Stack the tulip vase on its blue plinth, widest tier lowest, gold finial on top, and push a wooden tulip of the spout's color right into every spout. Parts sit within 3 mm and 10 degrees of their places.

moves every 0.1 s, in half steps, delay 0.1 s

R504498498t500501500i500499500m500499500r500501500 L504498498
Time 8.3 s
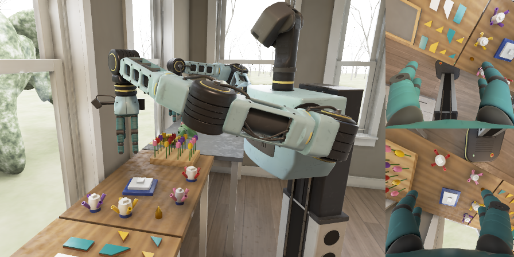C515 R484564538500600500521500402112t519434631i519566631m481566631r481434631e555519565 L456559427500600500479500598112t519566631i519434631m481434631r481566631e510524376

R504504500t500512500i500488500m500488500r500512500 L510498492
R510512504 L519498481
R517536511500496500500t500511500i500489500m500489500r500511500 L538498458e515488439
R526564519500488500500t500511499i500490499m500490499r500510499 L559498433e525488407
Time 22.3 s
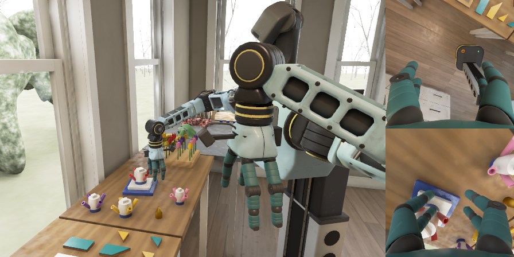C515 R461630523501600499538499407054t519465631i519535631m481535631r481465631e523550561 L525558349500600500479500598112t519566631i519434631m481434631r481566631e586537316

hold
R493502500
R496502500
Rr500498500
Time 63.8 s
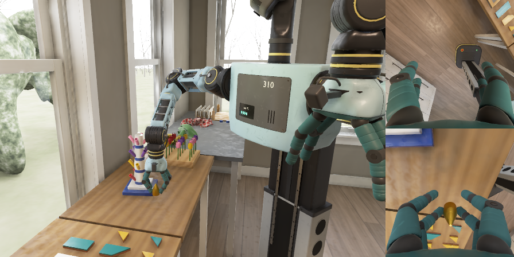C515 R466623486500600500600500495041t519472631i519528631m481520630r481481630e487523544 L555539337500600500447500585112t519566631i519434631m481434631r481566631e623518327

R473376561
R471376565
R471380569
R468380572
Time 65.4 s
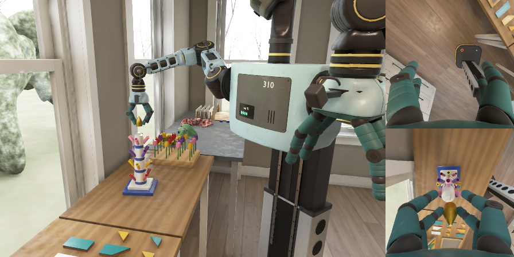C515 R443571535500600499600500495041t519472631i519528631m481520630r481481630e515496550 L555539337500600500447500585112t519566631i519434631m481434631r481566631e622518327

R502516501
hold
hold
hold
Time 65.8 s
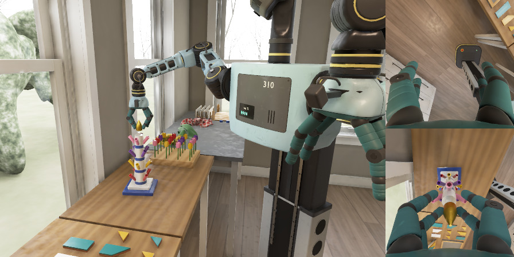C515 R443575535500600500600500495041t519472631i519528631m481520630r481481630e514496550 L555539337500600500447500585112t519566631i519434631m481434631r481566631e622518327

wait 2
R500506500498500499500
R497512501497500498500
R497516501
R499516502
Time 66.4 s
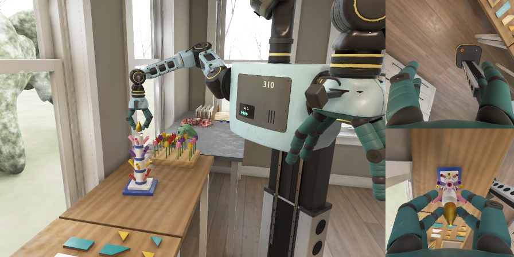C515 R442576535501600499600499495041t519472631i519528631m481520630r481481630e513497550 L555539337500600500447500585112t519566631i519434631m481434631r481566631e622518327

R502512501
hold
R503504499
hold
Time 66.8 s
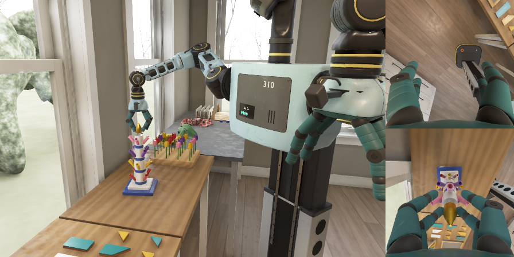C515 R442578535501600499600499495041t519472631i519528631m481520630r481481630e512498550 L555539337500600500447500585112t519566631i519434631m481434631r481566631e622518327

hold
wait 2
R500504500500490500500
R497504501500480500500
R497504501500474500500
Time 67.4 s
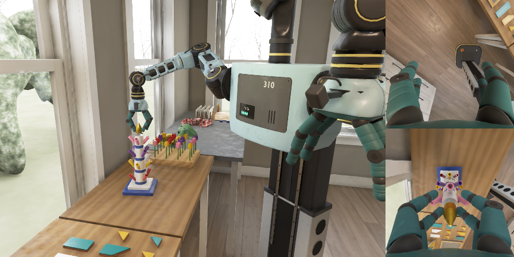C515 R442578535501600498600499497041t519472631i519528631m481519630r481481630e512498550 L555539337500600500447500585112t519566631i519434631m481434631r481566631e622518327

R497504501502476501500
R498504499502484501500
R500504500
hold
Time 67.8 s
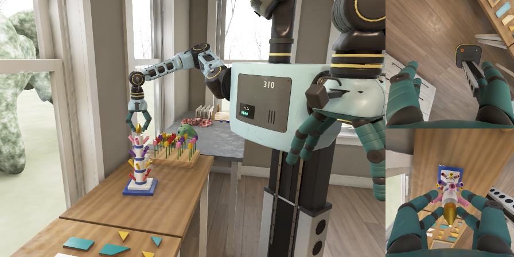C515 R441578535501600499600500510041t519472631i519528631m481519630r481482630e512498550 L555539337500600500447500585112t519566631i519434631m481434631r481566631e622518327

hold
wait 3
R499502502500486500500
R496502500500472500500
R496502500500466500500e495514504
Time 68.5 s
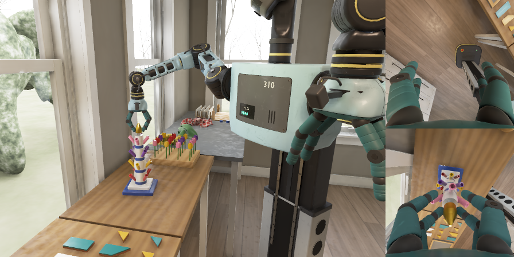C515 R441578535501600499599500512041t519472631i519528631m481519630r481482630e512498550 L555539337500600500447500585112t519566631i519434631m481434631r481566631e622518327

R496502500500468500500
hold
R500502500502490501500
hold
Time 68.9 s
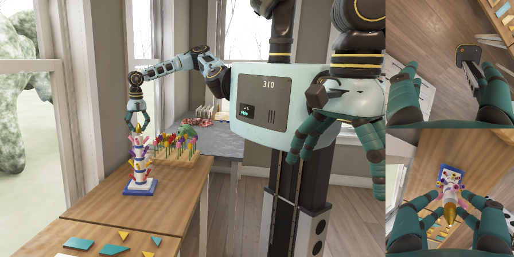C515 R440578535501600498596500529041t519472631i519528631m481520630r481482630e511500551 L555539337500600500447500585112t519566631i519434631m481434631r481566631e622518327

hold
hold
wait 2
R504504500500512500500
R506504502500526500500
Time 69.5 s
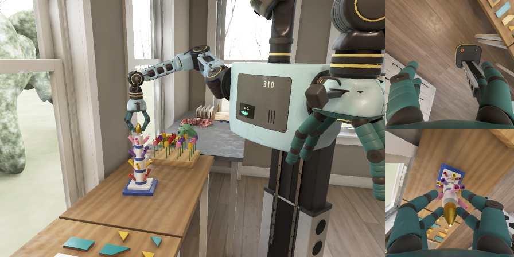C515 R440578535501600499595500530041t519472631i519528631m481519630r481482630e511500551 L555539337500600500447500585112t519566631i519434631m481434631r481566631e622518327

R508504503500534500500
R506504502500532500500
hold
R503504502501510498500
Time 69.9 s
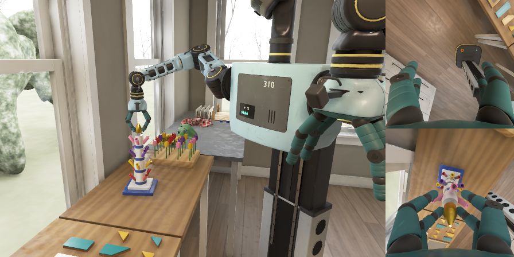C515 R441578535500600499599500515041t519472631i519528631m481519630r481482630e512499551 L555539337500600500447500585112t519566631i519434631m481434631r481566631e622517327

R502504501
hold
hold
hold
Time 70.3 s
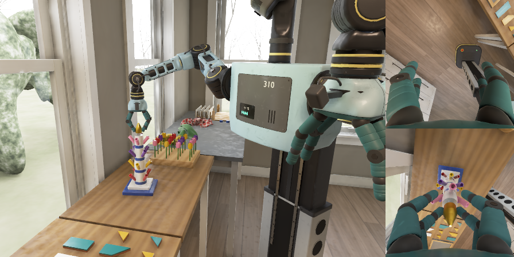C515 R441578535501600499599499511041t519472631i519528631m481519630r481482630e512499551 L555539337500600500447500585112t519566631i519434631m481434631r481566631e622518327

hold
R503504502500514500500
R506502502500528500500
R508502503500534500500
R507502500500532500500
R504504500500522500500
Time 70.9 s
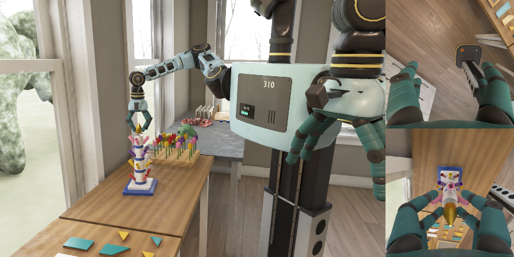C515 R442578535501600498600499499041t519472631i519528631m481520630r481482630e512498551 L555539337500600500447500585112t519566631i519434631m481434631r481566631e622518327

hold
hold
hold
hold
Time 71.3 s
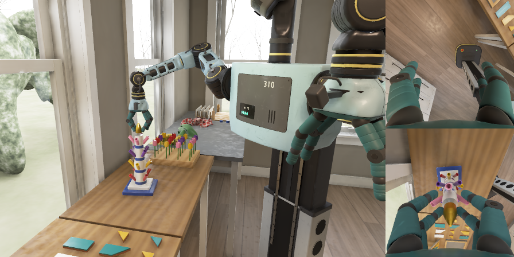C515 R442578535500600498599499489041t519472631i519528631m481520630r481482630e513498550 L555539337500600500447500585112t519566631i519434631m481434631r481566631e622518327

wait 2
R504502500500514500500
R506502499500526500500
R507502500500534500500
R507502500501530498500
R504502500501522498500
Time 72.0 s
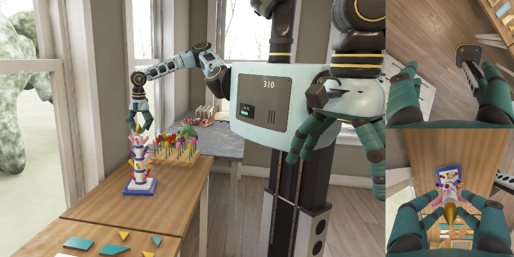C515 R443578535500600498598499478041t519472631i519528631m481520630r481482630e513497550 L555539337500600500447500585112t519566631i519434631m481434631r481566631e622518327

hold
hold
hold
hold
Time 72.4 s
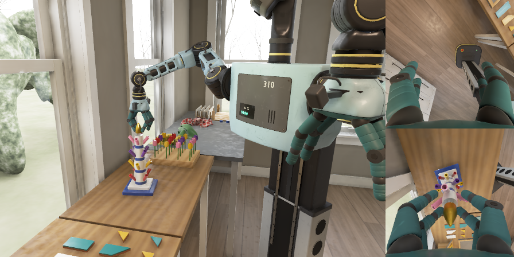C515 R443578535501600498595499469041t519472631i519528631m481520630r481482630e513496550 L555539337500600500447500585112t519566631i519434631m481434631r481566631e622518327

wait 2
R503504499500514500500
R506504499500526500500
R508504498500534500500e504498500
R506504499500530500500
R506504499500520500500
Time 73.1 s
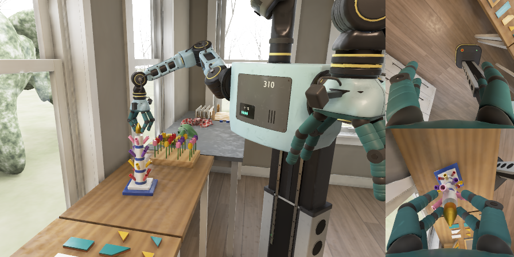C515 R444578535500600498591499458041t519472631i519528631m481520630r481482630e513496550 L555539337500600500447500585112t519566631i519434631m481434631r481566631e622517327

hold
hold
R502502501
hold
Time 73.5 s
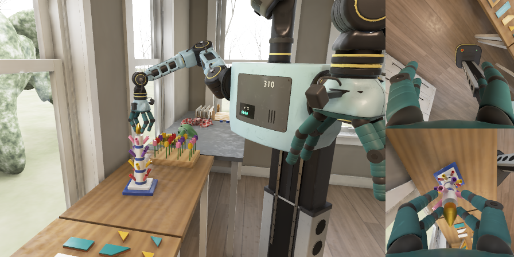C515 R444578534500600498587499450041t519472631i519528631m481520630r481482630e514496550 L555539337500600500447500585112t519566631i519434631m481434631r481566631e623517327

hold
hold
R503502499500516500500
R506504499500528500500
R507504497500534500500
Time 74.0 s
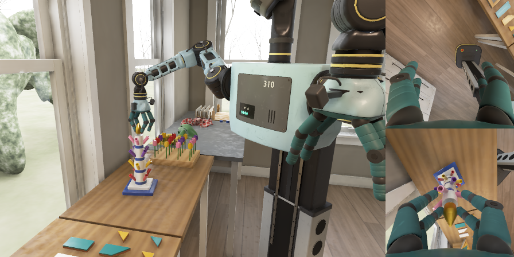C515 R444578534500600498585499447041t519472631i519528631m481520630r481482630e514496550 L555539337500600500447500585112t519566631i519434631m481434631r481566631e623517327

R507500497501532498500
hold
R503498499500510500500
hold
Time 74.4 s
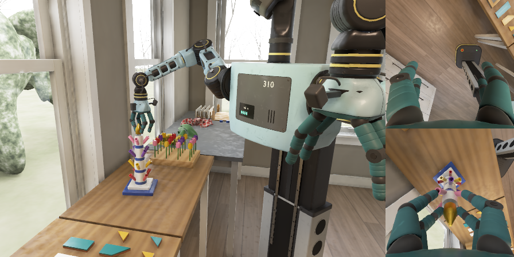C515 R445579534500600498575499434041t519472631i519528631m481520630r481482630e514494549 L555539337500600500447500585112t519566631i519434631m481434631r481566631e622517327

hold
hold
hold
R503498499
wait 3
R502502501
R502504501
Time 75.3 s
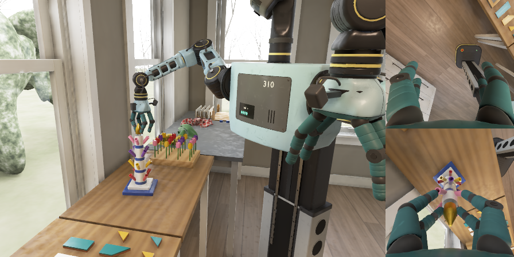C515 R445579534500600498574499433041t519472631i519528631m481520630r481482630e514494549 L555539337500600500447500585112t519566631i519434631m481434631r481566631e623517327

R502508501
R503508499
R503508499
R503508499
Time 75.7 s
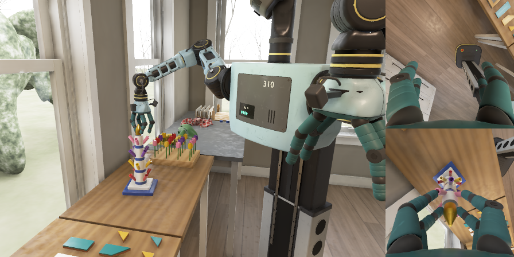C515 R445580534500600498574499433041t519472631i519528631m481520630r481482630e514494549 L555539337500600500447500585112t519566631i519434631m481434631r481566631e623517327

hold
hold
hold
hold
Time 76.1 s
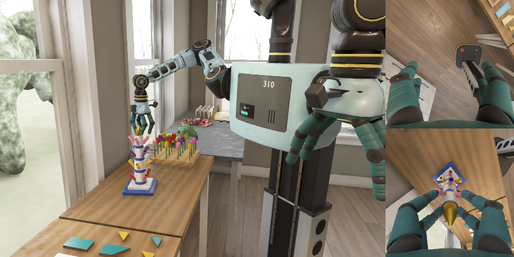C515 R445581534500600498574499433041t519472631i519528631m481520630r481482630e513495549 L555539337500600500447500585112t519566631i519434631m481434631r481566631e623517327

Rm500503499r500498499
Rm500512500r500488500
Rm500512499r500489499
Rm500513500r500488500
Rm500505500r500494500
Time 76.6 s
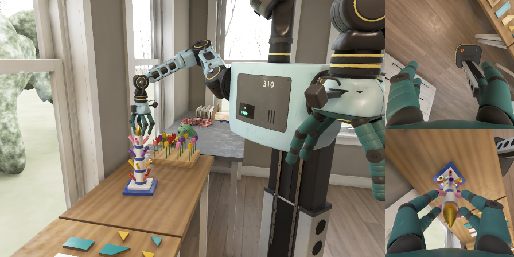C515 R445581534500600498574499433041t519472631i519528631m481529630r481472630e513495549 L555539337500600500447500585112t519566631i519434631m481434631r481566631e623517327

Rm500500501r500498501
Rm500497501r500501501
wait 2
R502486501
R502468501
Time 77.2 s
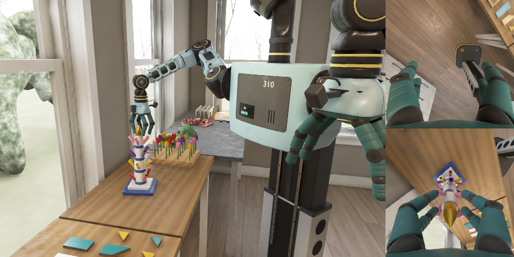C515 R445581534500600498574499433041t519472631i519528631m481530631r481469631e513495549 L555539337500600500447500585112t519566631i519434631m481434631r481566631e623517327

R502444501
R503430502
R508436517e526492500
R513456536501498498500
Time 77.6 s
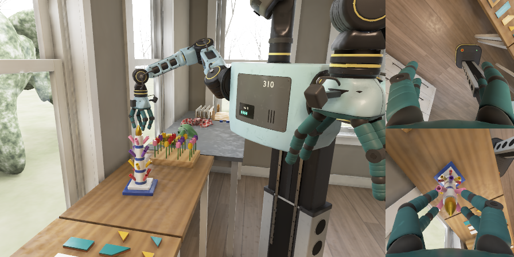C515 R445574534500600498574499433041t519472631i519528631m481530631r481470631e516493549 L555539337500600500447500585112t519566631i519434631m481434631r481566631e622517327

R522488570506494499500
R530512599508488498500
R534532618512482496500
R537542625515478495500
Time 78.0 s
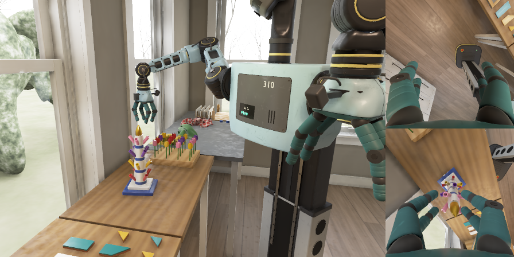C515 R448569544500600500576500435041t519472631i519528631m481530631r481470631e521492549 L555539337500600500447500585112t519566631i519434631m481434631r481566631e622518327

R539548626518476495500
R537552625519476496500
R537554625520476494500
R538556623519476493500e492522509
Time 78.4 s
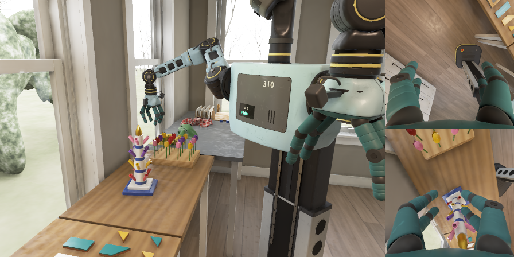C515 R454577566502600509584503446041t519472631i519528631m481530631r481470631e522493550 L555539337500600500447500585112t519566631i519434631m481434631r481566631e622518327

R538558623519476493500e488530511
R536558622519476493500e485534512
R535560621520476491500e479538511
R536560620518476490500
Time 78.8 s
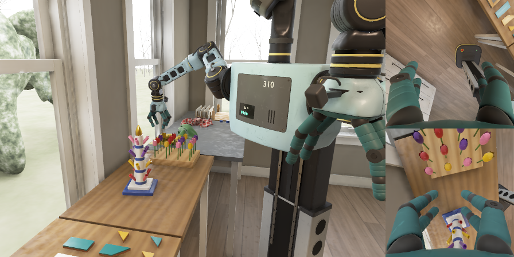C515 R460587587505598519591504459041t519472631i519528631m481530631r481470631e520498552 L555539337500600500447500585112t519566631i519434631m481434631r481566631e623518327

R535560617518476490500
R533558613517478492500
R529552601514482492500
R525546584510488495500
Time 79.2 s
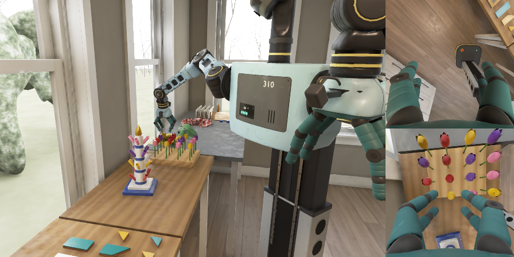C515 R466598608507596528596501472041t519472631i519528631m481530631r481470631e515506553 L555539337500600500447500585112t519566631i519434631m481434631r481566631e623517327

R519536564
R513526546506496499500
R507516526504498500500
R504508512
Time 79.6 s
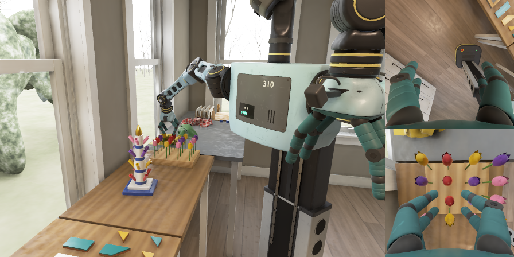C515 R470605621508594532597499477041t519472631i519528631m481530631r481470631e510515554 L555539338500600500447500585112t519566631i519434631m481434631r481566631e623517327

R502502504
hold
hold
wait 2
R501512498
